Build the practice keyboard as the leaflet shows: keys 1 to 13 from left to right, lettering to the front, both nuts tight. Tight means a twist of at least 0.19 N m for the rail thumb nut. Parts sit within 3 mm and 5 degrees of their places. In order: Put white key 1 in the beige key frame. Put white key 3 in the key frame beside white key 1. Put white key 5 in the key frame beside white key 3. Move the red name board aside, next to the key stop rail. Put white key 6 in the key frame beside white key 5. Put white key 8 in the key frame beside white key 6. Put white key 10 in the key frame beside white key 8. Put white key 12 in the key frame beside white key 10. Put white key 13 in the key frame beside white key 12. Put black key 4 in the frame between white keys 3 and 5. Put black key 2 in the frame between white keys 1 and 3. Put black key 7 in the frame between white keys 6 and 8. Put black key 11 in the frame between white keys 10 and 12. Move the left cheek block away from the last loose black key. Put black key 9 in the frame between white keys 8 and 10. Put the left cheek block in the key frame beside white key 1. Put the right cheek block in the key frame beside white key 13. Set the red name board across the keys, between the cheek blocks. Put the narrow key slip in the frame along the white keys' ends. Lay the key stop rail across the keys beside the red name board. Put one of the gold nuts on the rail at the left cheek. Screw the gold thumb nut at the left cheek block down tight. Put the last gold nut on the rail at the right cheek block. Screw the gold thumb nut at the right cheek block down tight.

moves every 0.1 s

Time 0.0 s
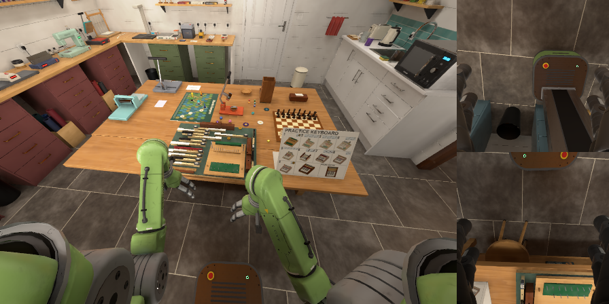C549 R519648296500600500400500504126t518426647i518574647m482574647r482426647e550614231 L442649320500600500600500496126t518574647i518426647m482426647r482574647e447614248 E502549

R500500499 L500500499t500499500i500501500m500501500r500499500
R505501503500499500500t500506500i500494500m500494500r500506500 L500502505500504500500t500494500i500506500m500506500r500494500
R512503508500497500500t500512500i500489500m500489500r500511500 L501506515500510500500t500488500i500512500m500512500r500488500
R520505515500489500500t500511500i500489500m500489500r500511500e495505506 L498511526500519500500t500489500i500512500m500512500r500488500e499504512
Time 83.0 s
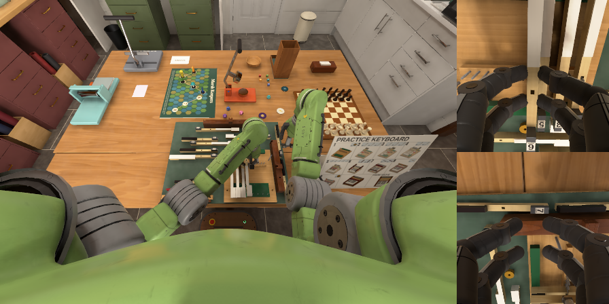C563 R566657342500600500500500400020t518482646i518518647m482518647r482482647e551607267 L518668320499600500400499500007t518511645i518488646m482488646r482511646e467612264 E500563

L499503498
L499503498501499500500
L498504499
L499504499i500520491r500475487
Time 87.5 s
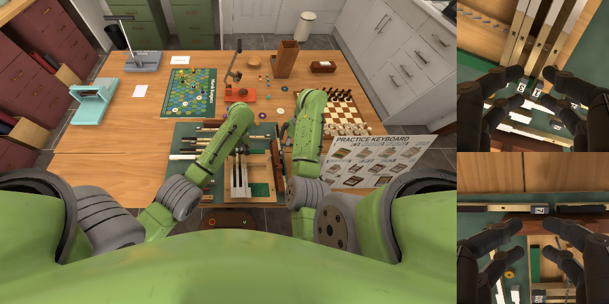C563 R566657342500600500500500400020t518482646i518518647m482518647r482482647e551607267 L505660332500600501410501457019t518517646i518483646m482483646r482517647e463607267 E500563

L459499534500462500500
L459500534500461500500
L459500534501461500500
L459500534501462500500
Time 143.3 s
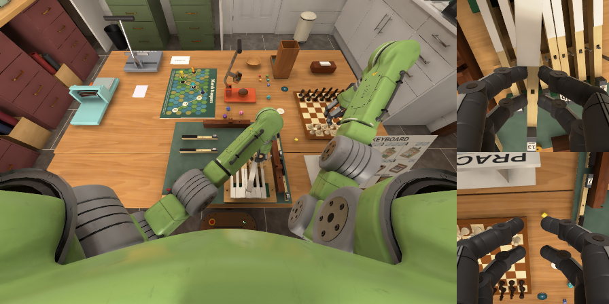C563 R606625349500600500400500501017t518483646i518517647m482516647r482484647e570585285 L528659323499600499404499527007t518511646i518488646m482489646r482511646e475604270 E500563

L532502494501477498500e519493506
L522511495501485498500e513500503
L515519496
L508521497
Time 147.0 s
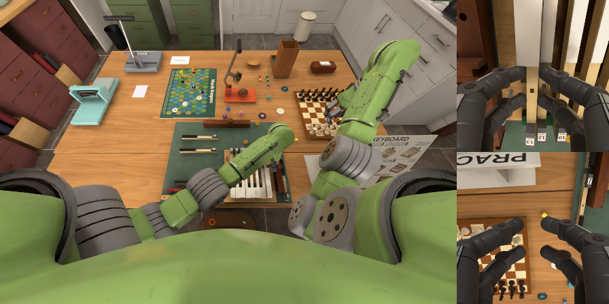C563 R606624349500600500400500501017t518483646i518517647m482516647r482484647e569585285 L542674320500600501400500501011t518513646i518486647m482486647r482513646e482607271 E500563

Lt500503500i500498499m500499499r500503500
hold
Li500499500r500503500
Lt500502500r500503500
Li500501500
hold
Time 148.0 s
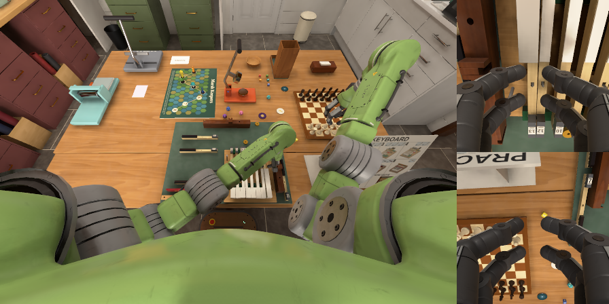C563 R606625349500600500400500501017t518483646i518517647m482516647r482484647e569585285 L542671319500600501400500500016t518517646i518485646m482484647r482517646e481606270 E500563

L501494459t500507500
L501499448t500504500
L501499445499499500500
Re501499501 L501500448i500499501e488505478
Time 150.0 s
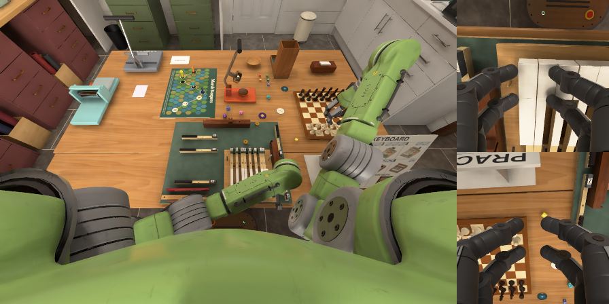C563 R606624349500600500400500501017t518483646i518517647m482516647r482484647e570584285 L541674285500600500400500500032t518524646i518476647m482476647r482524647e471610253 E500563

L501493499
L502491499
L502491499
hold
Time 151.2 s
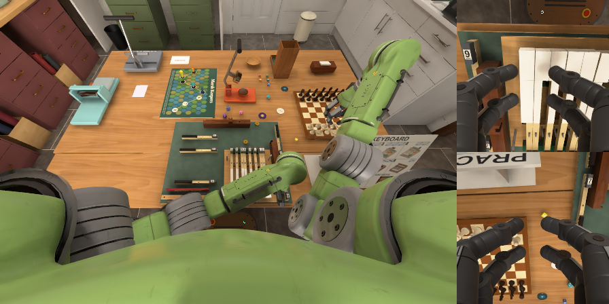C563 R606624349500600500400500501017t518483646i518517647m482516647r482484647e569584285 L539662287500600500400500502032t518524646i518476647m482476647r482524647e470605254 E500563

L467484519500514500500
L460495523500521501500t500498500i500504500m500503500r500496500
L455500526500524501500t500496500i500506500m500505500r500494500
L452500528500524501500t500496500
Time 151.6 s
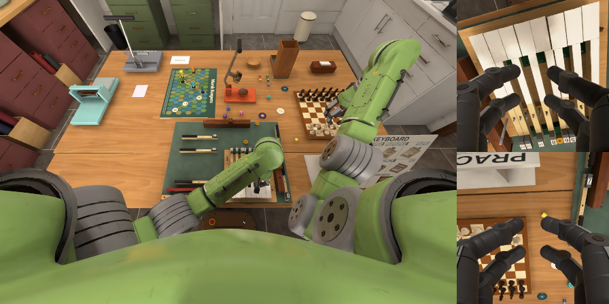C563 R606624349500600500400500501017t518483646i518517647m482516647r482484647e570584285 L526660295501600500404501527027t518522646i518479647m482478647r482521647e461606253 E500563

L451500529500523501500t500496500i500504499m500505500r500495499
L450501529500523501500t500499500i500503499m500502499
L450501529500523501500t500494498i500511496m500510497r500489496
L450501529501523501500t501500500i500501500m500501500r500499500
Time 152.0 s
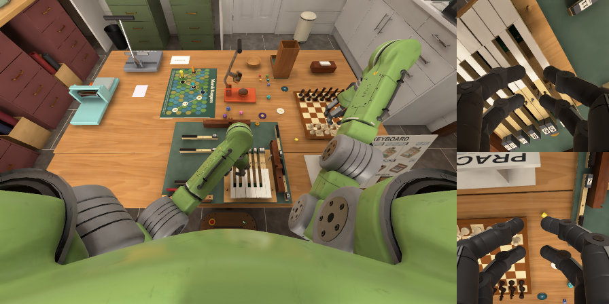C563 R606624349500600500400500501017t518483646i518517647m482516647r482484647e570584285 L505660308501600499418501557018t518518646i518484646m482483646r482516646e454609251 E500563

L450500529501523501500t500495499i500507498m500507498r500493498
L450500528500523501500t500501502i500495502m500497502r500505502
L451500529500523501500t500499500i500502500m500503500r500499500
L451500529501523501500t500502501i500495502m500496502r500505502
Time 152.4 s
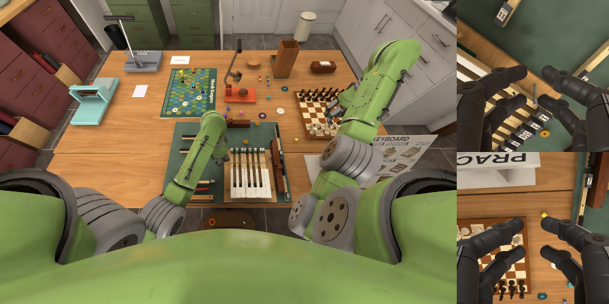C563 R606624349500600500400500501017t518483646i518517647m482516647r482484647e570584285 L483660322501600499444501583014t518516646i518486646m482486646r482514646e452612252 E500563

L450500529501523501500i500497501r500503501
L450500529501523501500
L450500529501523501500
L451500529501523501500
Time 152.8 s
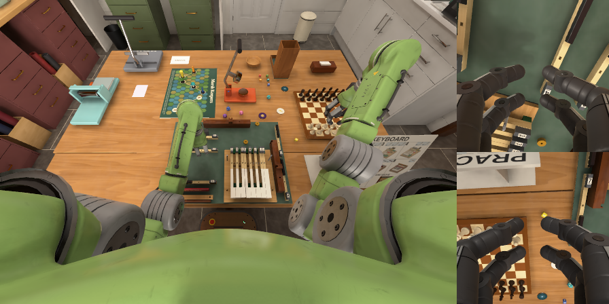C563 R606624349500600500400500501017t518483646i518517647m482516647r482484647e570584285 L462660334501600499474501597018t518517647i518483647m482483647r482517647e450614259 E500563

L455501527501524501500
L461503523501523501500
L470512517501515501500
L480521511
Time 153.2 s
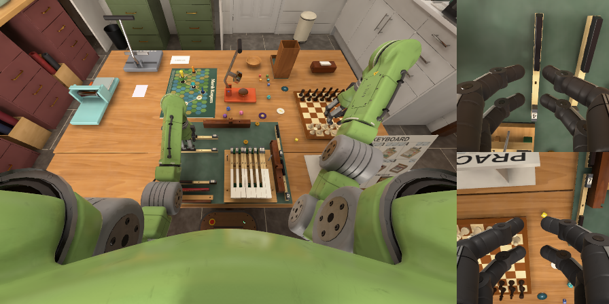C563 R606624349500600500400500501017t518483646i518517647m482516647r482484647e570584285 L448664343501600499500501600018t518517647i518483647m482483647r482517647e448617267 E500563

L490524505
L496520502
L499511500
L500503499
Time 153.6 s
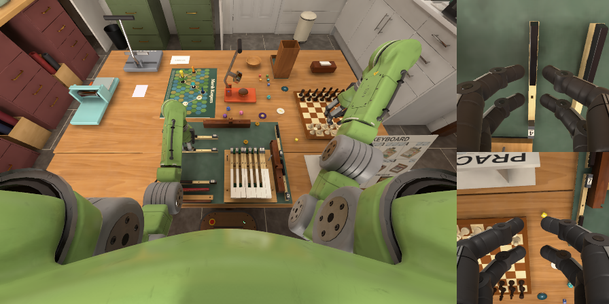C563 R606624349500600500400500501017t518483646i518517647m482516647r482484647e570584285 L446670344500600500500500600018t518517647i518483647m482483647r482517647e447621268 E500563

hold
L500500499500500500500
hold
hold
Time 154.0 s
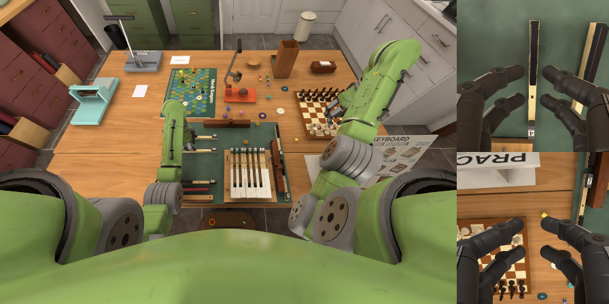C563 R606624349500600500400500501017t518483646i518517647m482516647r482484647e570584285 L446670344500600500500500600018t518517647i518483647m482483647r482517647e447621268 E500563

L498508499
L498517499
L499520499
L499517500
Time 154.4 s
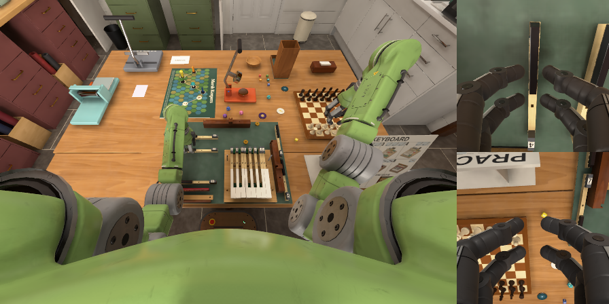C563 R606624349500600500400500501017t518483646i518517647m482516647r482484647e570584285 L446677344500600499500501600018t518517647i518483647m482483647r482517647e447623267 E500563

L499515500
L499513499
L499508498
hold
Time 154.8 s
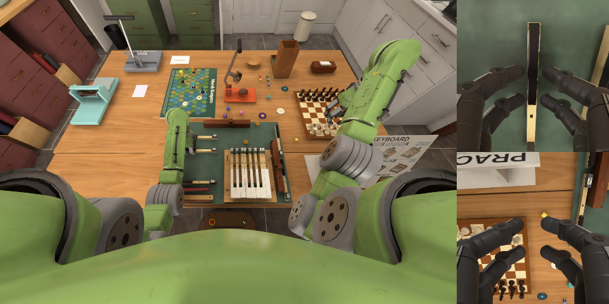C563 R606624349500600500400500501017t518483646i518517647m482516647r482484647e570584285 L446681344500600500500500600018t518517647i518483647m482483647r482517647e447625267 E500563

hold
Lt500497500i500503500m500504500r500497500
Lt500495500i500505500m500506500r500495500
Lt500495500i500505500r500495500
Lt500495500i500505500m500506500r500495500
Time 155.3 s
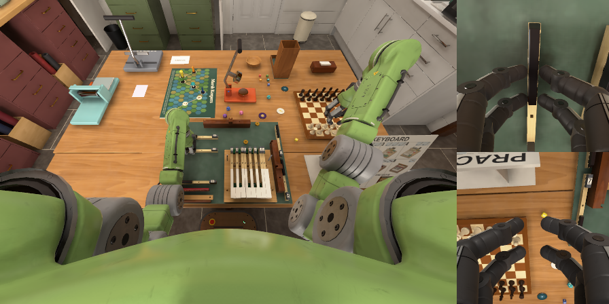C563 R606624349500600500400500501017t518483646i518517647m482516647r482484647e570584285 L446681344500600500500500600010t518513647i518487647m482488647r482513647e447625267 E500563

Lt500495500i500505500m500506500r500495500
Lt500499500i500501500m500502499r500499500
Lt500494497i500510496m500511495r500490496
Lt500487493i500519490m500520489r500481490
Lt500483491i500525487m500526486r500475486
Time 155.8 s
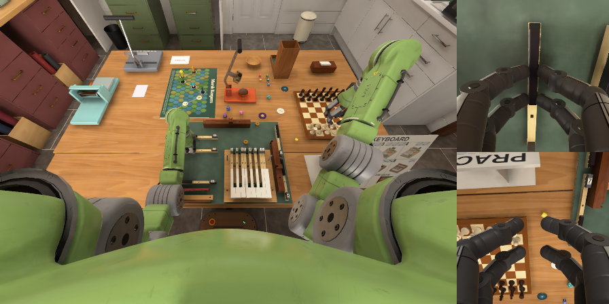C563 R606624349500600500400500501017t518483646i518517647m482516647r482484647e570584285 L446682344500600500500500600005t518510646i518490646m482490647r482510646e447625267 E500563

Li500523488r500476487
Li500523488
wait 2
L500490499
L500479499
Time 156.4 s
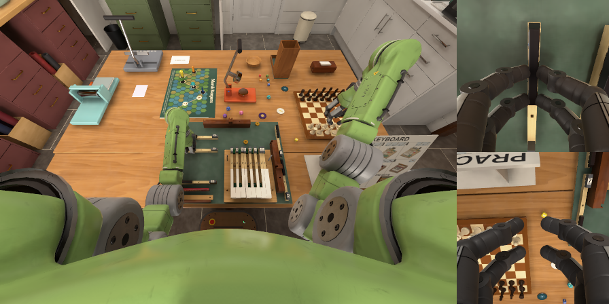C563 R606624349500600500400500501017t518483646i518517647m482516647r482484647e570584285 L446679344500600500500500600004t519510646i518490646m482490647r482510646e447625267 E500563

L502467498
L505461496500499500500
L513466492500492499500
L521476488500484499500
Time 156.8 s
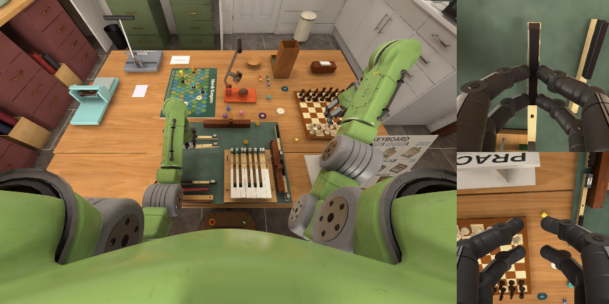C563 R606624349500600500400500501017t518483646i518517647m482516647r482484647e570584285 L449666342500600501496499600004t519510646i518490646m482490647r482510646e448619266 E500563

L531484481500476499500
L539486477500471499500
L544487474500469499500
L545487474500469499500
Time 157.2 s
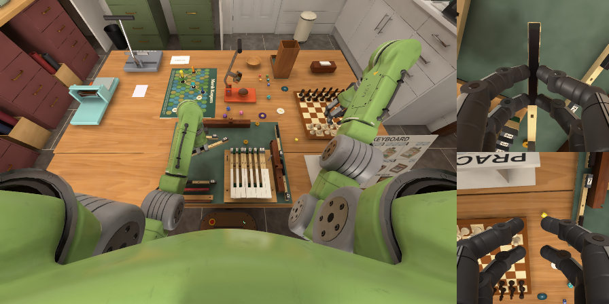C563 R606624349500600500400500501017t518483646i518517647m482516647r482484647e570584285 L464660334500600501458499591004t519510646i518490646m482490647r482510646e450615259 E500563

L545488474500469498500e505493487
L545488474500469498500e505498491
L544488474500468498500e505498493
L545487474500468498500e506497496
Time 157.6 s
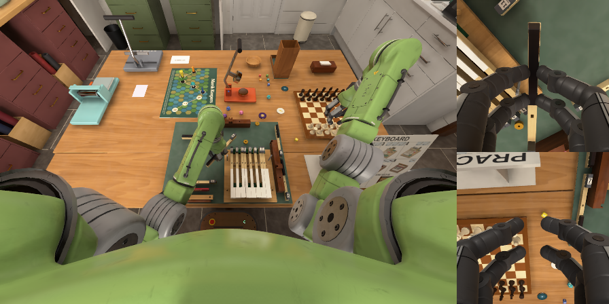C563 R606624349500600500400500501017t518483646i518517647m482516647r482484647e570584285 L485655322500600502419498559004t519510646i518490646m482490647r482510646e452612254 E500563

L545487473500468498500e507497498
L545487474500469498500e509498501
L542488476500469498500e511497503
L538492478500470499500e511497503
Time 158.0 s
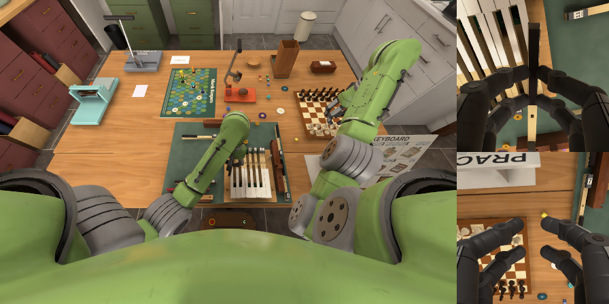C563 R606624349500600500400500501017t518483646i518517647m482516647r482484647e570584285 L503650312500600503402499518004t519510646i518490646m482490647r482510646e456611254 E500563

L530503482501477499500
L522517486500487499500
L512527492500494498500
L504530497
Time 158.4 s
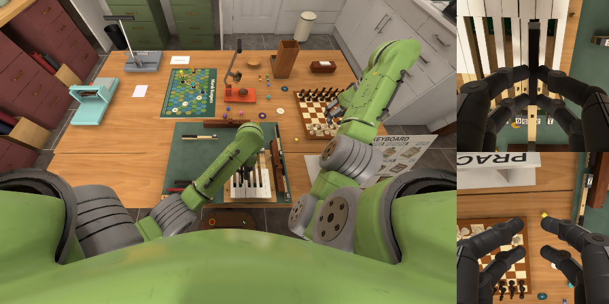C563 R606624349500600500400500501017t518483646i518517647m482516647r482484647e570584285 L511658307499600503400499500004t519510646i518490646m482490647r482510646e458614254 E500563

L499526499
L498519499
L499510499
hold
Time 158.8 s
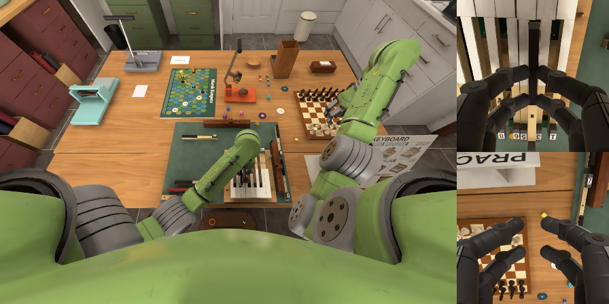C563 R606624349500600500400500501017t518483646i518517647m482516647r482484647e570584285 L511665307500600503400500500004t519510646i518490646m482490647r482510646e457618253 E500563

hold
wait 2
L498501499501501499500
L498504499501501498500
L498505499501501498500
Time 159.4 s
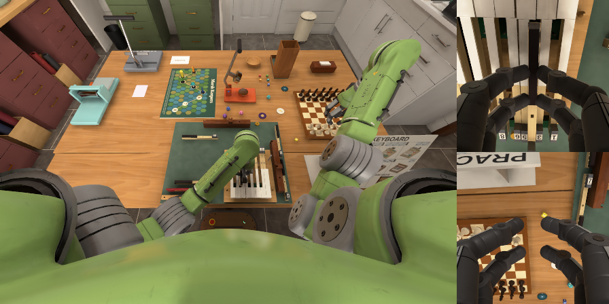C563 R606624349500600500400500501017t518483646i518517647m482516647r482484647e570584285 L511666307502600503400502501004t519510646i518490646m482490647r482510646e456619252 E500563

L498505499
L499505499
L499505499501500500500
L500505499
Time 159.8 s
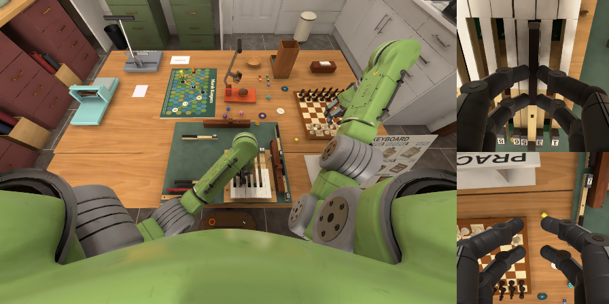C563 R606624349500600500400500501017t518483646i518517647m482516647r482484647e570584285 L511668307502600504400502501004t519510646i518490646m482490647r482510646e456620252 E500563

L499505499
L499504499
L499504500499500500500
L500504500
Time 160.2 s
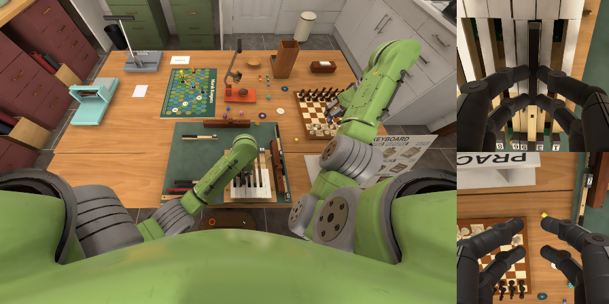C563 R606624349500600500400500501017t518483646i518517647m482516647r482484647e570584285 L511671308502600503400502501004t519510646i518490646m482490647r482510646e456621252 E500563

L499504500498500500500
L499504500
L499504500499500499500
L499503499499500499500
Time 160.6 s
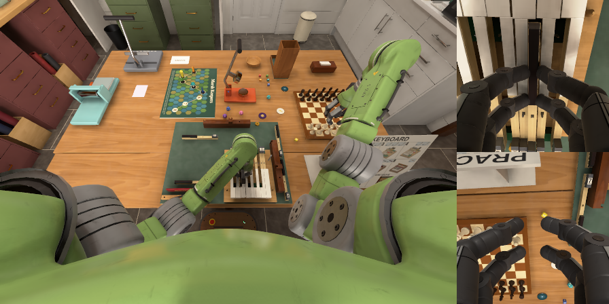C563 R606624349500600500400500501017t518483646i518517647m482516647r482484647e570584285 L511673308502600501400502501004t519510646i518490646m482490647r482510646e456621252 E500563

hold
hold
Lt500487494i500520490m500521490r500480490
Lt500495498i500509497m500509497r500491497
Lt500501500i500499500m500499500r500501500
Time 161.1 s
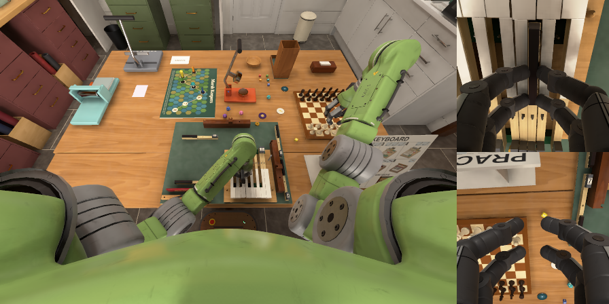C563 R606624349500600500400500501017t518483646i518517647m482516647r482484647e570584285 L511673308503600500400503501004t519510646i518490646m482490647r482510646e456621253 E500563

Lt500501500
Lt500501500i500498500m500498500r500501500
Lt500502499i500498499m500498499r500502499
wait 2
Lt500501500i500499500m500498500r500501500
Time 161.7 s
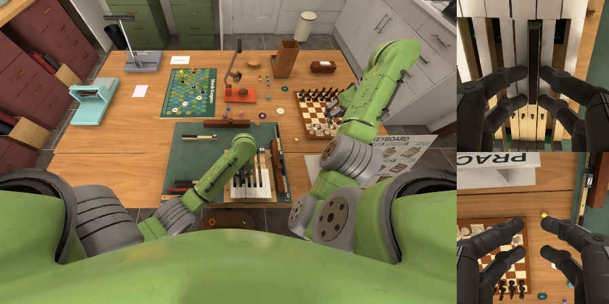C563 R606624349500600500400500501017t518483646i518517647m482516647r482484647e570584285 L511673308503600500400503501012t519514645i518486646m482486646r482514646e456621253 E500563

Lt500501501i500499501r500501501
Li500499501
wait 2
L499490499
L498480500
L495470504
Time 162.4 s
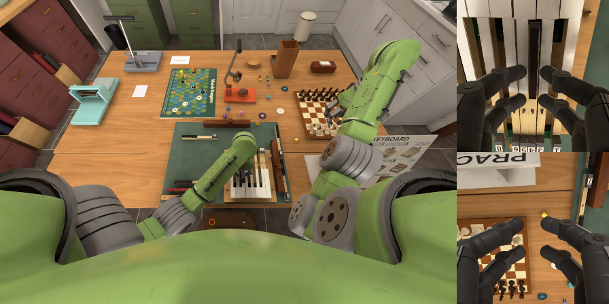C563 R606624349500600500400500501017t518483646i518517647m482516647r482484647e570584285 L511669308503600500400503501013t519515646i518485647m482485647r482515647e457620253 E500563

L489467508499501501500
L482476515500511501500
L475489521500521501500t500502500i500498500m500498500r500502500
L467497528500526501500
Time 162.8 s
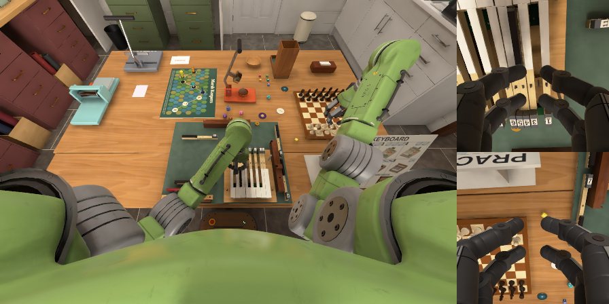C563 R606624349500600500400500501017t518483646i518517647m482516647r482484647e570584285 L504660314502600500401502516014t519515646i518485647m482485647r482515647e457616255 E500563

L462499533500527501500
L460500534501527500500
L460500534501528500500
L459499534501528501500
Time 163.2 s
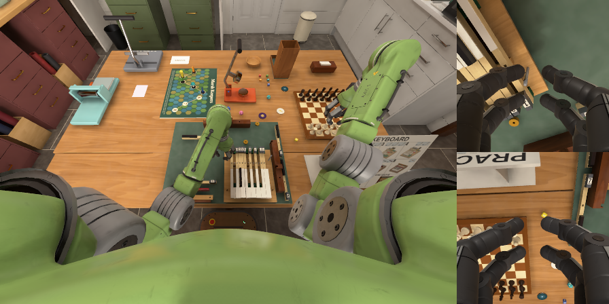C563 R606624349500600500400500501017t518483646i518517647m482516647r482484647e570584285 L491660326503600499413503549017t519517646i518483647m482483647r482517647e456618261 E500563

L460499534501527501500
L460500534501527501500e496498524
L460500534501528501500e494497524
L459500534502528501500
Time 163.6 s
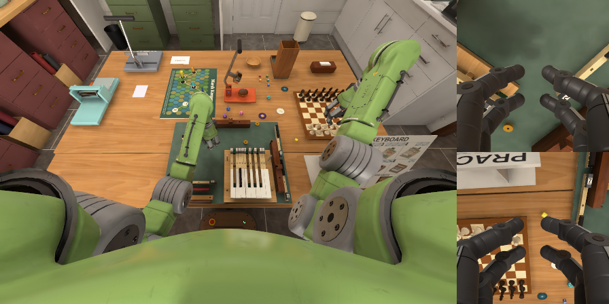C563 R606624349500600500400500501017t518483646i518517647m482516647r482484647e570584285 L472660343502600498443502582017t519517646i518483647m482483647r482517647e454618271 E500563

L459500534502527501500
L460499534501527501500
L461500533501527501500
L466501529502526501500
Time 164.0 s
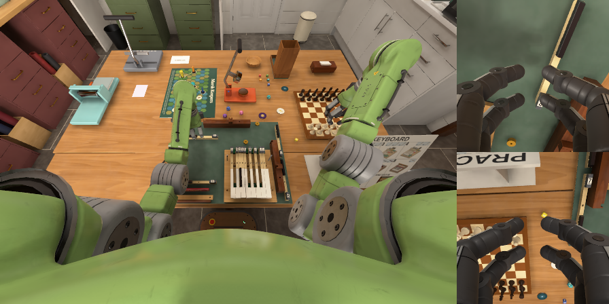C563 R606624349500600500400500501017t518483646i518517647m482516647r482484647e570584285 L455660357501600498479502598017t519517646i518483647m482483647r482517647e450618284 E500563

L472504524502523501500
L481513516501514501500
L488521509
L494523504501501500500
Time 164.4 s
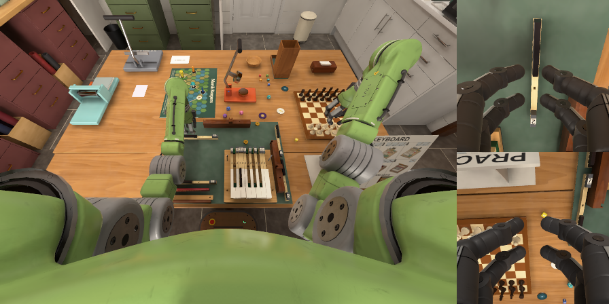C563 R606624349500600500400500501017t518483646i518517647m482516647r482484647e570584284 L447665365500600499501501600017t519517646i518483647m482483647r482517647e447619290 E500563

L499518501502500500500
L501510499
hold
hold
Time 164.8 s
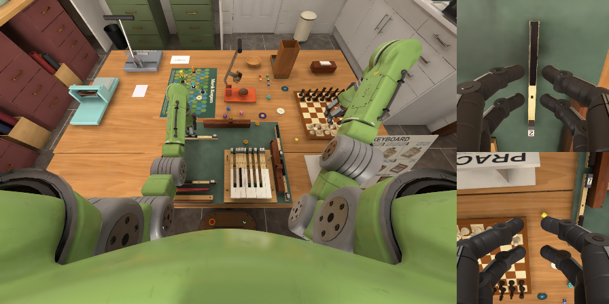C563 R606624349500600500400500501017t518483646i518517647m482516647r482484647e570584285 L446670365500600500501500600017t519517646i518483647m482483647r482517647e447621289 E500563

hold
hold
hold
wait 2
L500508499
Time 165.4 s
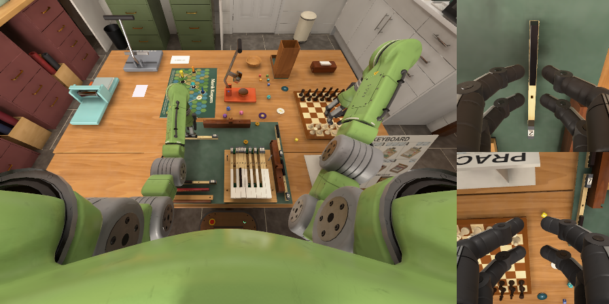C563 R606624349500600500400500501017t518483646i518517647m482516647r482484647e570584285 L446671366500600500501500600017t519517646i518483647m482483647r482517647e447621289 E500563

L499517499
L499520499
L499517500
L499515499
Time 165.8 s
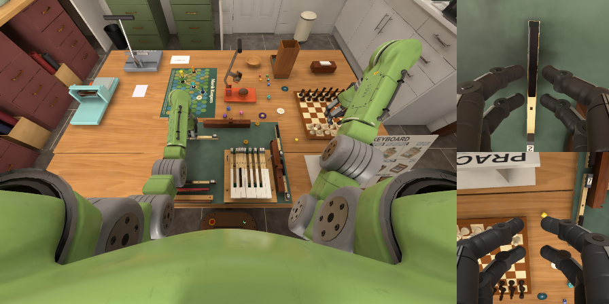C563 R606624349500600500400500501017t518483646i518517647m482516647r482484647e570584285 L446679366500600500501500600017t519517646i518483647m482483647r482517647e447623289 E500563

L499513498
L499507498
L500502499
hold
Lt500498500i500503500m500503500r500497500
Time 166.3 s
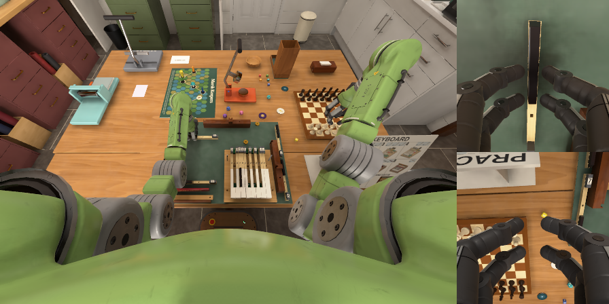C563 R606624349500600500400500501017t518483646i518517647m482516647r482484647e570584285 L446681366500600500501500600017t519517646i518483647m482483647r482517647e447624288 E500563

Lt500495500i500506500m500505500r500495500
Lr500495500
Lt500495500i500506500m500505500r500494500
Lt500495500i500506500m500505500r500494500
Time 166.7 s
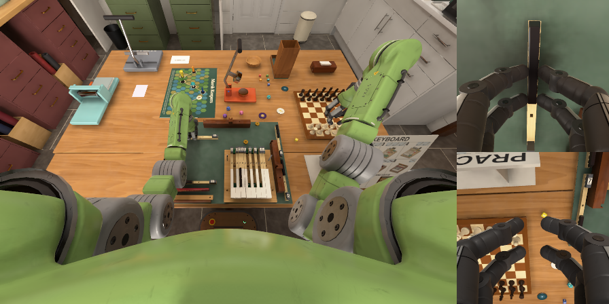C563 R606624349500600500400500501017t518483646i518517647m482516647r482484647e570584285 L446681366500600500501500600008t519512647i518488647m482488647r482512647e447624288 E500563

Lt500501500i500501500m500502500r500499500
Lt500494497i500511495m500509496r500490495
Lt500488494i500520490m500518491r500481490
Lt500482491i500525486m500524487r500475486
L499499499500501500500t500484492
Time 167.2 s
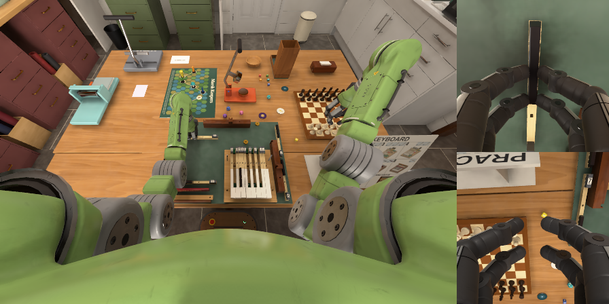C563 R606624349500600500400500501017t518483646i518517647m482516647r482484647e570584285 L446682366500600500501500600005t519511646i518490647m482489646r482510647e447624288 E500563

hold
hold
L500489498
L502479497
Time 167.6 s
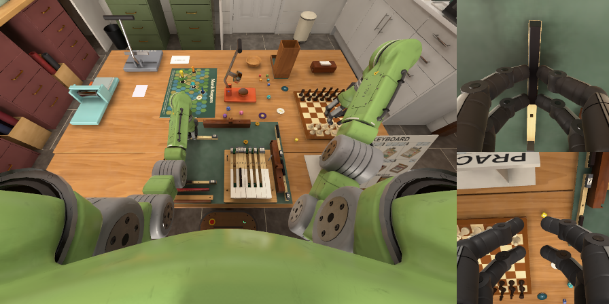C563 R606624349500600500400500501017t518483646i518517647m482516647r482484647e570584285 L446680365500600500501500600004t519510646i518490646m482490646r482510646e447624288 E500563

L508472491500499500500
L515472484500496500500
L520478479500486499500
L523485476500475499500
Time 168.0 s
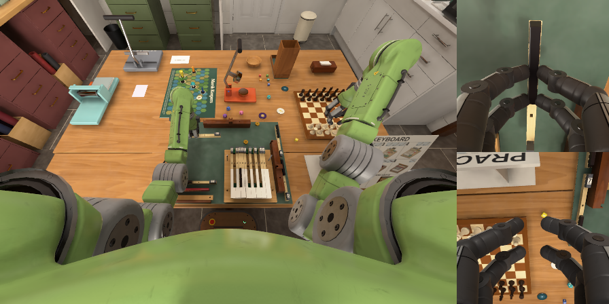C563 R606624349500600500400500501017t518483646i518517647m482516647r482484647e570584284 L452670360500600501493499600004t519510646i518490646m482490646r482510646e449623284 E500563

L528488470500471499500
L533486465500471499500
L536485463500471498500
L537485462500471498500
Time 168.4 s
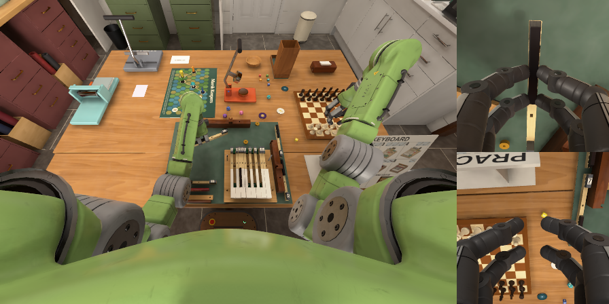C563 R606624349500600500400500501017t518483646i518517647m482516647r482484647e570584285 L465664347500600502453498588004t519510646i518490646m482490646r482510646e452622272 E500563

L536485462500471498500
L536485462499471498500
L537486462499471498500
L537486462500471499500e503490481
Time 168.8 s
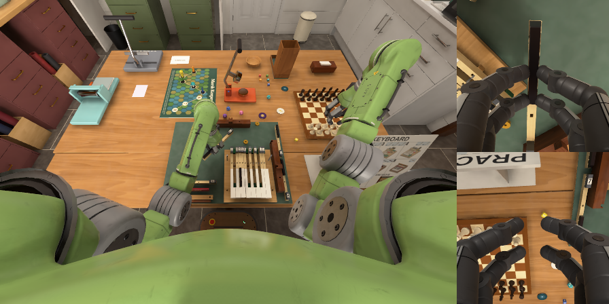C563 R606624349500600500400500501017t518483646i518517647m482516647r482484647e570584285 L480658332500600503421498562004t519510646i518490646m482490646r482510646e454618261 E500563

L536485463500471499500
L536485463500471498500
L535486463500471498500
L533488465500471498500
